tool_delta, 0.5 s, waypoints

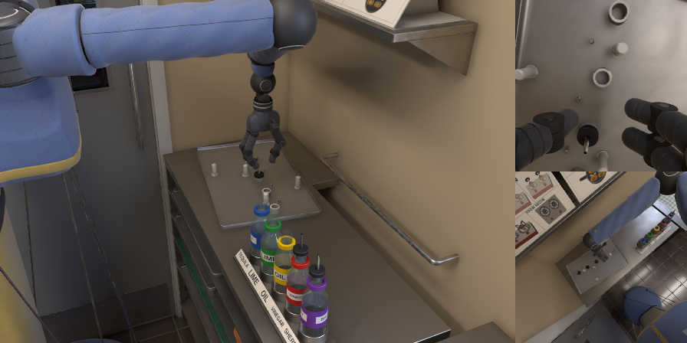R 15 790 1441, 0 100 -1, -91 0 -42, 42, tips 0 -33 177, 15 32 178, -15 32 178. Base. Camera 919, 0 50 86, 100 0 0

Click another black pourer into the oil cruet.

R432479525501500500501t500500500i500500500m500500500
